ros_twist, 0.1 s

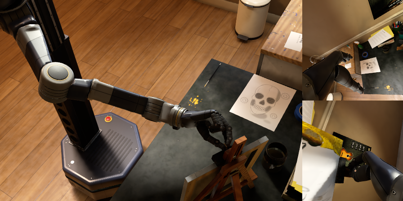R 830 -213 1226, 86 -50 -11, 51 80 32, 0, tips 17 40 124, 27 52 125, 9 52 126, -10 41 57, -22 41 52. L 587 268 1384, 0 0 -100, -95 -31 0, 96, tips 15 12 123, 21 -106 124, 4 -106 125, -13 -107 122, -28 -104 102. Camera 981 -723 2067, -38 50 -78, 84 53 -7

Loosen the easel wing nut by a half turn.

right_twist: {linear: {x: 0.000, y: -0.001, z: 0.000}, angular: {x: -1.25, y: 0.72, z: 0.15}}
right_gripper: {position: 0.000}
right_thumb: {thumb_x: 0.000, thumb_y: 0.000, thumb_z: 0.000}
right_index: {index_x: 0.000, index_y: 0.000, index_z: 0.000}
right_middle: {middle_x: 0.000, middle_y: 0.000, middle_z: 0.000}
right_ring: {ring_x: 0.000, ring_y: 0.000, ring_z: 0.000}
right_little: {little_x: 0.000, little_y: 0.000, little_z: 0.000}
left_twist: {linear: {x: 0.000, y: -0.001, z: 0.000}, angular: {x: 0.00, y: 0.00, z: 0.00}}
left_gripper: {position: 0.096}
left_thumb: {thumb_x: 0.000, thumb_y: 0.000, thumb_z: 0.000}
left_index: {index_x: 0.000, index_y: 0.000, index_z: 0.000}
left_middle: {middle_x: 0.000, middle_y: 0.000, middle_z: 0.000}
left_ring: {ring_x: 0.000, ring_y: 0.000, ring_z: 0.000}
left_little: {little_x: 0.000, little_y: 0.000, little_z: 0.000}
